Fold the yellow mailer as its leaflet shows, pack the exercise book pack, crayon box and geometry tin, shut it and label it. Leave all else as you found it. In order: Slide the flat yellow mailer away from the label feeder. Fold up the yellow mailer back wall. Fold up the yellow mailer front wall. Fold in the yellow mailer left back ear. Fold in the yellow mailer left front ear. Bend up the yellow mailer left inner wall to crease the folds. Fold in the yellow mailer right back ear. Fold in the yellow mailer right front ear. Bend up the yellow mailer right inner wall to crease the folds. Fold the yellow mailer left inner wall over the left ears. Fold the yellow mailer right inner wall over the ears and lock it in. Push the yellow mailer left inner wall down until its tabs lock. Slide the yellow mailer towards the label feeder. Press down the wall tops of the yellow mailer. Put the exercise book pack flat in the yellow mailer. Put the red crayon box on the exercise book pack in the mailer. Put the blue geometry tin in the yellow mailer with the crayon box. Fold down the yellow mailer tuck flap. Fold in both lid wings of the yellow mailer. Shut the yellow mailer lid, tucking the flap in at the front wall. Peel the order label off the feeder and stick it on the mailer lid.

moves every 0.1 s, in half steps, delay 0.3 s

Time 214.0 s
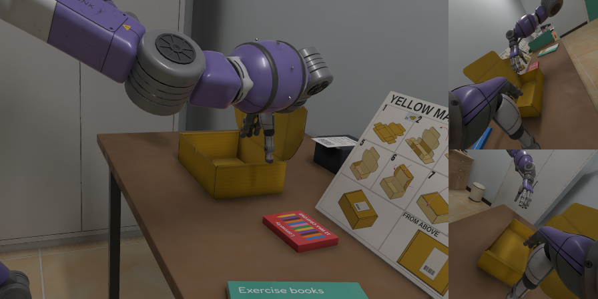C518 R524570488494599516463483591096t515488623i521605624m504607625r487606622e481524416 L466565550516598488423520561096t515512623i521394624m504394625r487393622e371506588

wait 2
Rt504502501i500502499
Rt529519503i501507497m500506500r500503499
Rt555549492i503522488m500519496r499512496
Rt554576472i505529481m500534487r497524489
Rt521587455i504525480m500532484r496527484
Rt488568460m500524483r496523482
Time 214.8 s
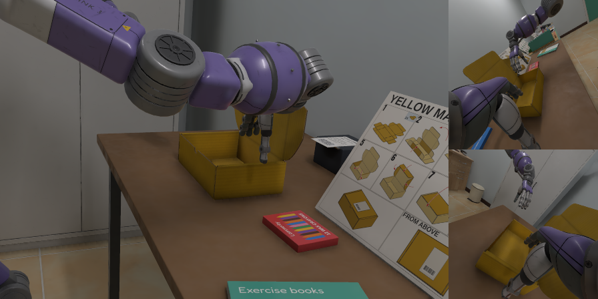C518 R524570488494598516463483591096t534498625i521611622m504611625r487608621e481525416 L466565550516598488423520561096t515512623i521394624m504394625r487393622e371506588

Rt479538477m500512489r498514487
Rt488513493m501503497r499504496
Rt495498503i495482515m500481514r500493507
Rt493482511i491450528m500433520r502455522
Rt484468511i492420523m501402487r505413504
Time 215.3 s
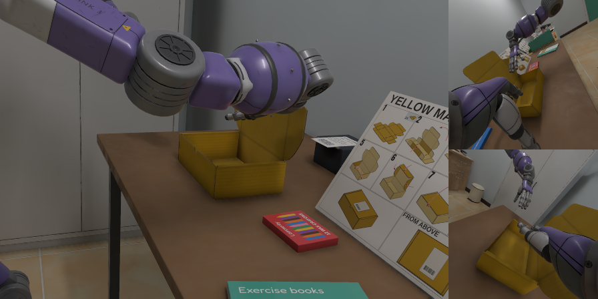C518 R524570488494598516463483591031t562600576i526640600m504651604r483643600e481525416 L466565550516598488423520561096t515512623i521394624m504394625r487393622e371506588

Rt473459503i496432509m502421456r507413464
Rt471461494i500461498m503464457r505450448
Rt479474493m501493481r502486463
Rt490488498i500496499m500498493
Rt495498497i500497499m500499495r500499495
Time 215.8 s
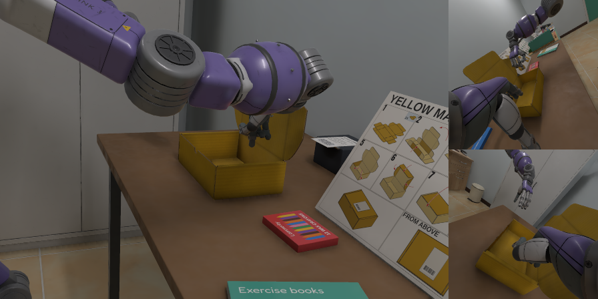C518 R524570488494598516463483591000t543571588i516565628m505551598r488554604e481525416 L466565550516598488423520561096t515512623i521394624m504394625r487393622e371506588

Rt499499498i500498499m500500496
Rt498499498i500498499
Ri500499500
Ri500498499
Ri500499500
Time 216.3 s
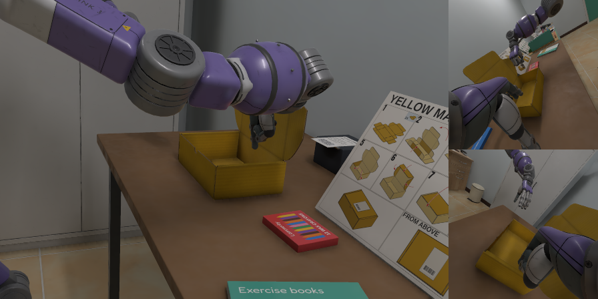C518 R524570488494598516463483591000t522545581i517548624m506544574r490540566e481525416 L466565550516598488423520561096t515512623i521394624m504394625r487393622e371506588

hold
hold
hold
hold
hold
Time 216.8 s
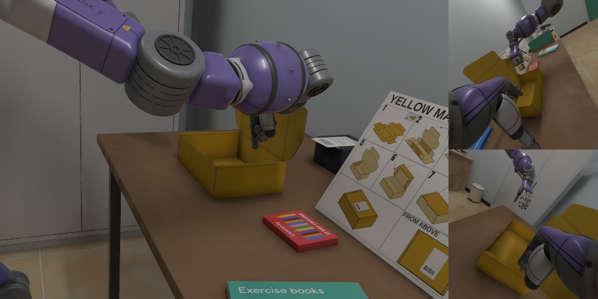C518 R524570488494598516463483591000t521544580i517548625m506544574r490540566e481525416 L466565550516598488423520561096t515512623i521394624m504394625r487393622e371506588

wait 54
R497518504e501500502
R495536507
R496542506
R499532503
R500522500
R500518500
R502520495
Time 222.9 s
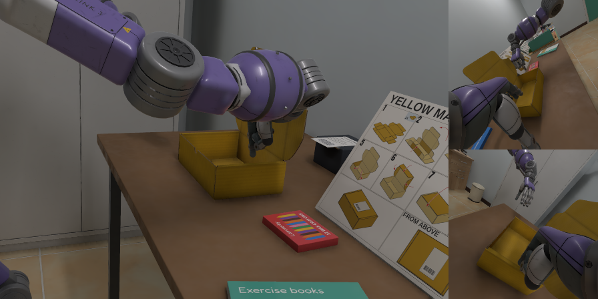C518 R523575489493598516463483591000t521544580i517548624m506544574r490540566e481526417 L466565550516598488423520561096t515512623i521394624m504394625r487393622e371506588

R504526491
R504528491i500501500
hold
R504528494i500501500
hold
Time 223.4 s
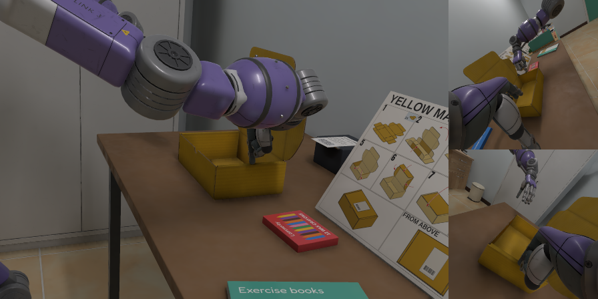C518 R523578489494598517463482591000t521544580i517548624m506544574r490540566e480527418 L465565550516598488423520561096t515512623i521394624m504394625r487393622e371506588

hold
hold
hold
Ri499503501
hold
Ri499503501
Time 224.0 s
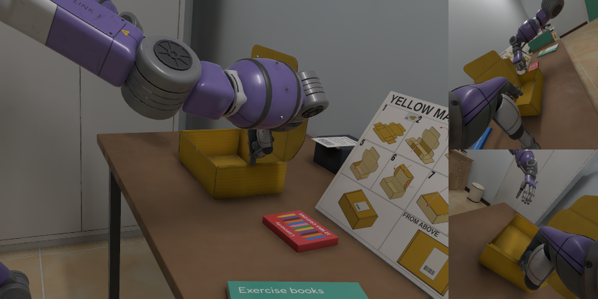C518 R524579489493598518463481591000t521544580i518546624m506544574r490540566e480527419 L465565550516598488423520561096t515512623i521394624m504394625r487393622e371506588

Ri499503501
Ri499503501
hold
Ri500501500
hold
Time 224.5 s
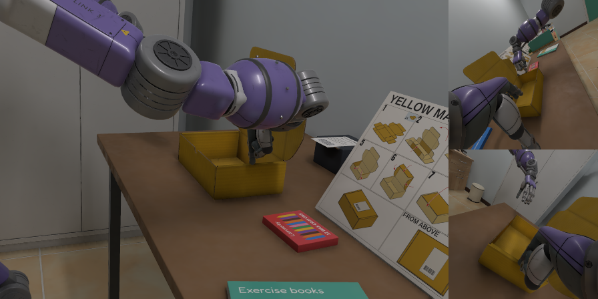C518 R524578489493598518463481591000t521544580i517549625m506544574r490540566e480527419 L465565550516598488423520561096t515512623i521394624m504394625r487393622e371506588

hold
Ri499503501
hold
Ri499502501
Ri500498499
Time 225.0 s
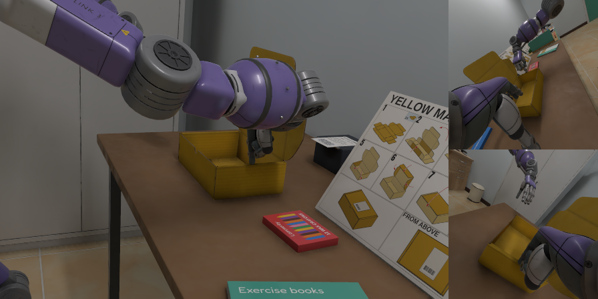C518 R524578489493598518463481591000t521544580i517550625m506544574r490540566e480527419 L465565550516598488423520561096t515512623i521394624m504394625r487393622e371506588

Ri500497499
hold
Ri500499500
Ri499501500
hold
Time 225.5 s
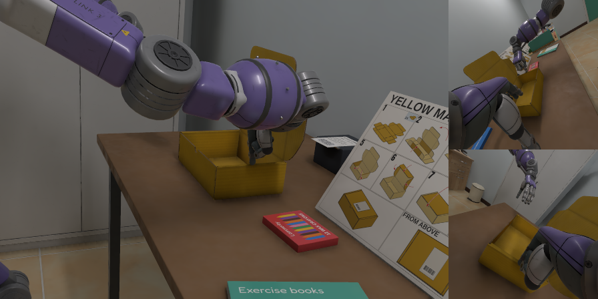C518 R524579489493598518463481591000t521544580i517547624m506544574r490540566e480527419 L465565550516598488423520561096t515512623i521394624m504394625r487393622e371506588

hold
Ri500498499
Ri499500500
Ri500499500
hold
Ri500501500
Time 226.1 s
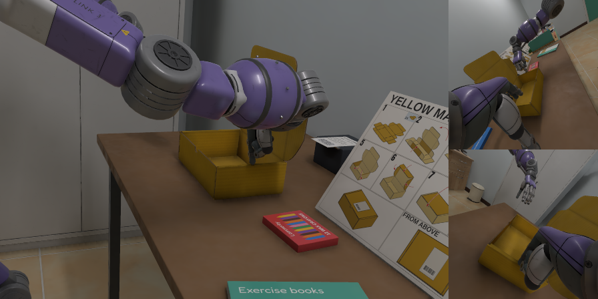C518 R524578489493598518463481591000t521544580i517548624m506544574r490540566e480527419 L465565550516598488423520561096t515512623i521394624m504394625r487393622e371506588

Ri499504502
hold
Ri498507503
Ri498509504
Ri498511504
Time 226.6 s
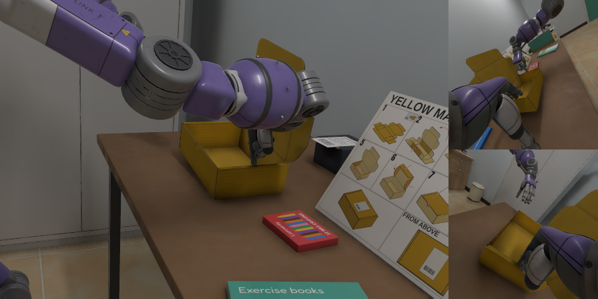C518 R524579488493598517463481591000t521544580i518542622m506544574r490540566e481527419 L465565550516598488423520561096t515512623i521394624m504394625r487393622e371506588

hold
Ri498511504
Ri498509503
Ri498509502
Ri498506502
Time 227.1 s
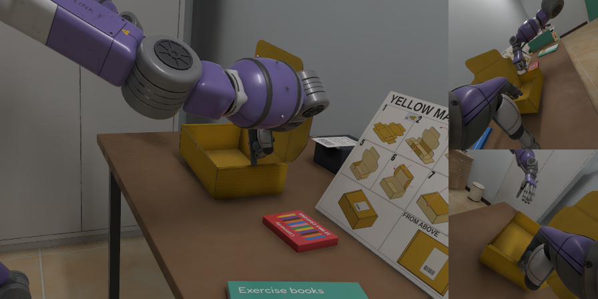C518 R524579488494598517463482591000t521544580i518546624m506544574r490540566e481527419 L465565550516598488423520561096t515512623i521394624m504394625r487393622e371506588

hold
Ri499504501
Ri499501500
Ri499502501
Ri499502500
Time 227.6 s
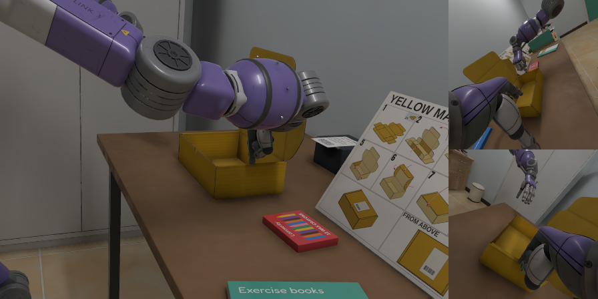C518 R524579488493598518463481591000t521544580i517551626m506544574r490540566e480527419 L465564550516598488423520561096t515512623i521394624m504394625r487393622e371506588

Ri499501500
Ri499502500
Ri499504501
hold
hold
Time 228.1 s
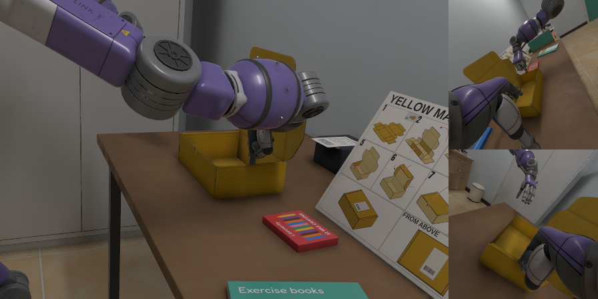C518 R524579488493598518463481591000t521544580i517549625m506544574r490540566e480527419 L465565550516598488423520561096t515512623i521394624m504394625r487393622e371506588

hold
Ri499504501
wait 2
R500520500i499503501
R499512503
R497500504i499502501
R498486501
R501464497i499501500
R502450486i500498499
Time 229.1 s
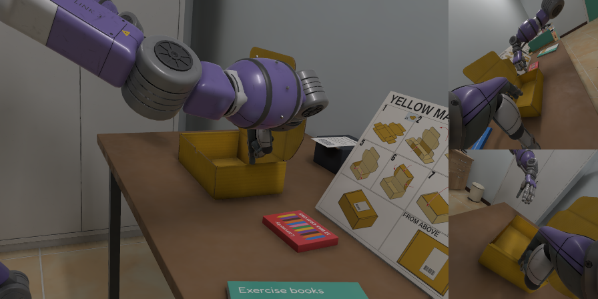C518 R524579489493598517463482591000t521544580i517549625m506544574r490540566e480527419 L466565550516598488423520561096t515512623i521394624m504394625r487393622e371506588

R487462453500510500500
R474480419500518500500i500497499
R463488397501524502500i500499500e461504363
R461488397501524502500
R461490397499524503500
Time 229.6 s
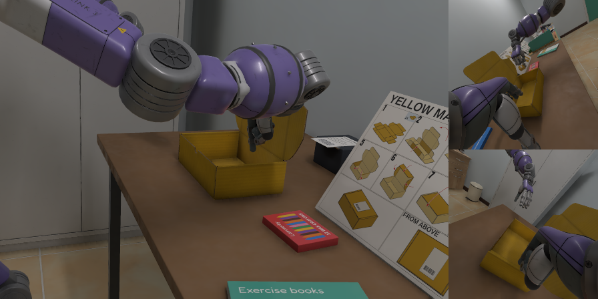C518 R522570483495599516467483593000t521544580i517549624m506544574r490540566e480526411 L466565551516598487423520561096t515512623i521394624m504394625r487393622e371506588

R463490400501522502500
R462490398501524502500
R465490405501522502500
R478494439498514501500
R492498479
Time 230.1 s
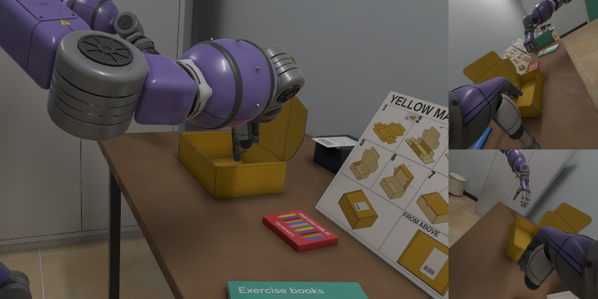C518 R512567456498598517487483598000t521544580i517548625m506544574r490540566e467523378 L466565550516598487423520561096t515512623i521394624m504394625r487393622e371506588

hold
R500502500501500502500
hold
hold
hold
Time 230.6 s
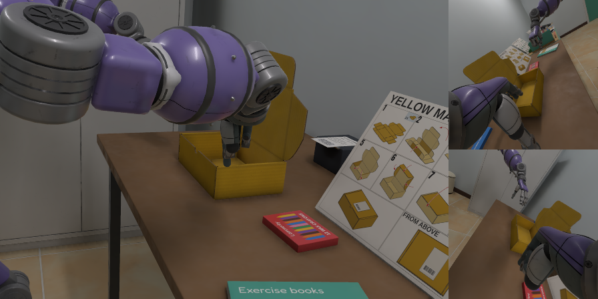C518 R508566446500599517496483598000t521544580i517548624m506544574r490540566e459516365 L466565551516598488423520561096t515512623i521394624m504394625r487393622e371506588

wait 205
B499499500
B497494500
B494486501
B492478501
L500498496500500500500 B490472501
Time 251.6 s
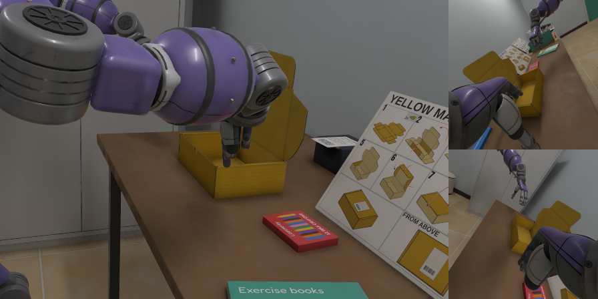C518 R508566446499598517496483598000t521544580i517548624m506544574r490540566e459516365 L466565550516598488423520561096t515512623i521394624m504394625r487393622e371506588

B488469501
B487466501
B486465501
B487467501
B488469502
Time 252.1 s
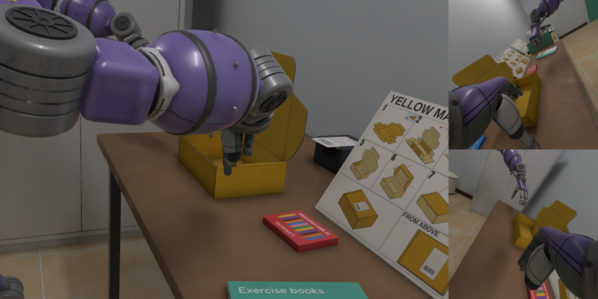C518 R508566434499598517496483598000t521544580i517548624m506544574r490540566e459516353 L466565539516598487423521560096t515512623i521394624m504394625r487393622e370506575

B490473501
B492479501
B495487500
B498494500
hold
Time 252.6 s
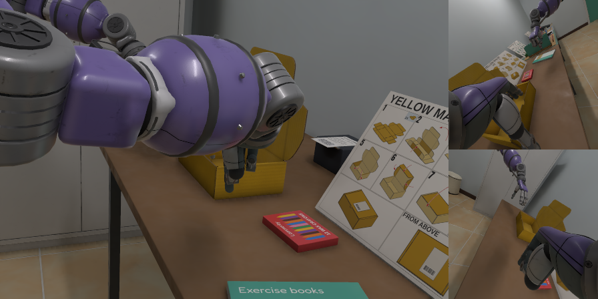C518 R509566417499598517495482598000t521544580i517548624m506544574r490540566e460516335 L465565521516598487423520560096t515512623i521394624m504394625r487393622e370506557

hold
hold
hold
hold
hold
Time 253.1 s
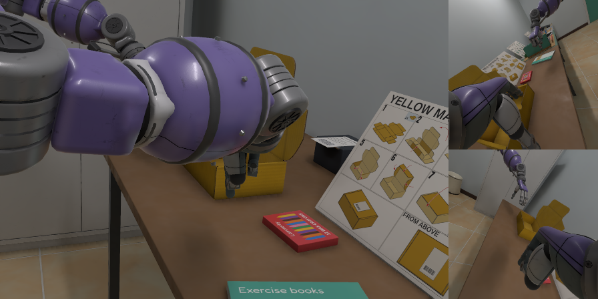C518 R509566413499598517495483598000t521544580i517548624m506544574r490540566e460516332 L466565517516598487423521560096t515512623i521394624m504394625r487393622e370506554

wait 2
Rt500500505i499508502m500500502
Rt497492526i498532504m499504514r500501508
Rt496468540i500559496m498532537r498515534
Rt496438530i503568483m498564536r497556547
Rt496429500i504547481m499576516r496584528
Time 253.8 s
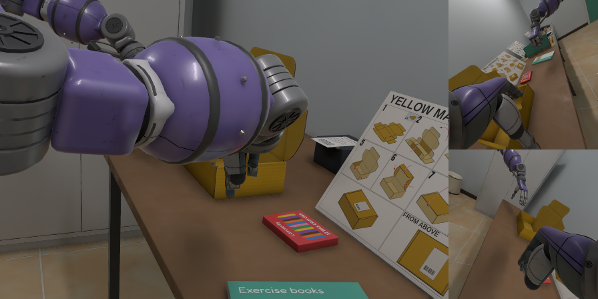C518 R509566413499598517495483598000t521544582i517549625m506544575r490540566e460516332 L466565517516598487423521560096t515512623i521394624m504394625r487393622e370506554

Rt497452487i504520488m500551498r499568505
Rt497478487i503508493m500524494r502532492
Rt500490492m500510496r502514493
Rt501496495r501508495
Rt501499498
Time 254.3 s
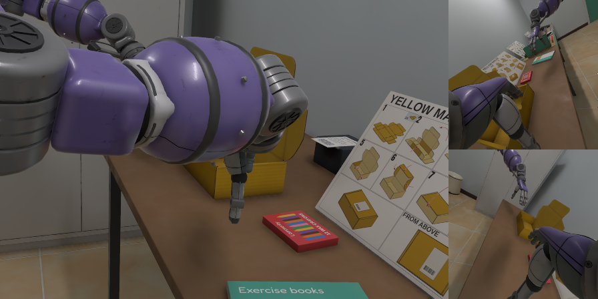C518 R509566413499598517495483598096t515475616i519625611m504621612r486617612e460516332 L466565517516598487423521560096t515512623i521394624m504394625r487393622e370506554

hold
hold
Lt509496502i500496498m500499500
Lt539472501i501489495m500491499r500495499
Lt558441486i504473484m500475493r499485494
Lt547417466i505465474m500465486r497477489
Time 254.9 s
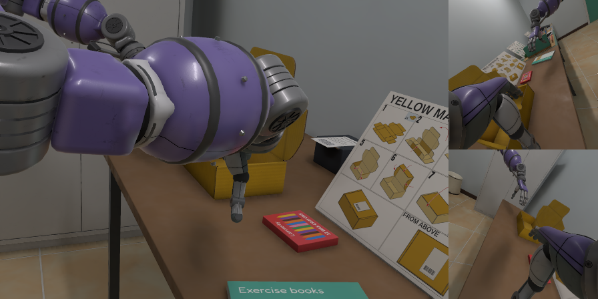C518 R509566413499598517495483598096t515464606i521629607m504630608r488631604e460516332 L466565517516598487423521560096t515512623i521394624m504394625r487393622e370506554

Lt506414453i504475480m500469483r496475484
Lt480440465i502489489m500479484r497483488
Li501495495m500489490r498490492
Lt490491495i501494493r499492492
Lt495498500i501495494
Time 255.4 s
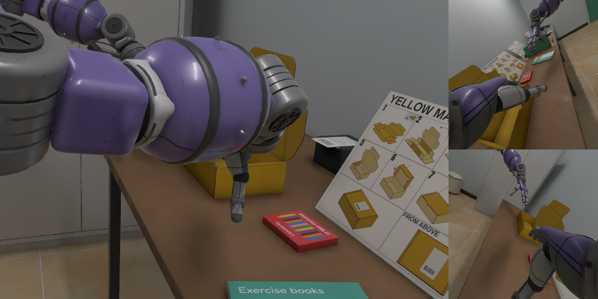C518 R509566413499598517495483598096t515464606i521629607m504630608r488631604e460516332 L466565517516598487423521560051t578426593i525363605m504357612r484369610e370506554

R504494487 L486506494491484505500t498499500
R509486469497500499500 L466516486478460514500t499499499i500500499
R514482457496498500500 L455520478470446520500
R518484455496498500500 L457516477467444519500t501500499i500500499
R526488455 L464514478467442519500i500496495
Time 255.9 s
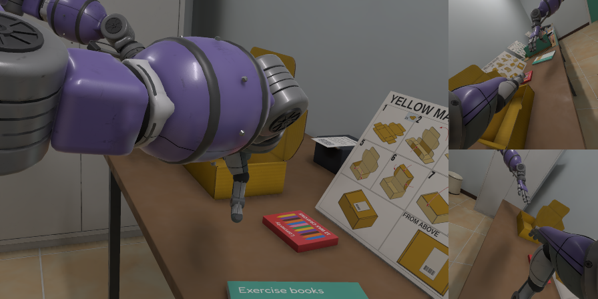C518 R509566413499598517495483598096t515464606i521629607m504630608r488631604e460516331 L466565517516598487422521559029t556397576i527359600m504346602r482356598e369506554

R531492459496498500500 L471512479467442519500t499500500
R535498462496498500500 L481508480468442521500
R538502465496498500500 L486504482468442521500
R538508469496498500500 L492504488468442521500i501497496
R539512471495498498500 L496502493467442519500
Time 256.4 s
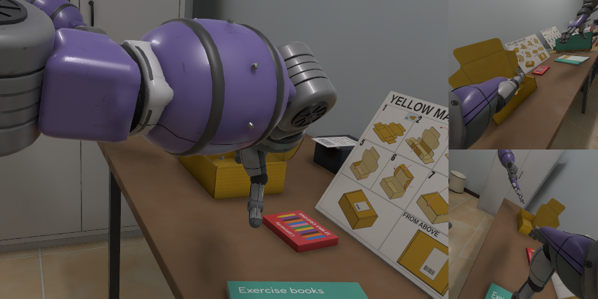C518 R514562402499599515494485599096t515464606i521629607m504630608r488631604e459513330 L455569511511594468402515511028t556396574i526361602m504346602r482355598e360502553

R541520475495498498500 L501500497467442519500
R542524476495500498500 L505498502467442519500
R537528481496500500500 L511500508467442519500
R534532483496498500500 L515500512468442521500i500497496
R531538486495498498500 L517500520468442521500
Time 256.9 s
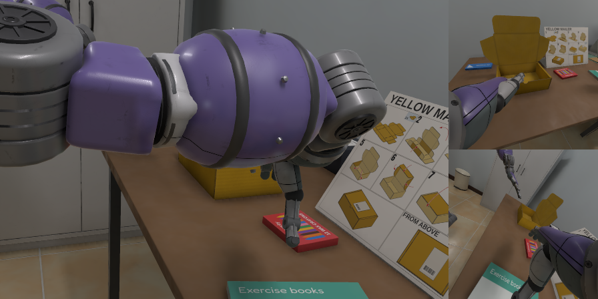C518 R525564392499599510492490599096t515464606i521629607m504630608r488631604e464516335 L453570507518583447412489454028t555396574i527360601m504346602r482355598e358503552

R529542490495498498500 L519500528470442520500
R523546493 L520504535469442518500e519508502
R520548494496500500500 L521504541467442519500
R512550494495500498500 L522508547467444519500
R507550496495498498500 L518510554470446520500
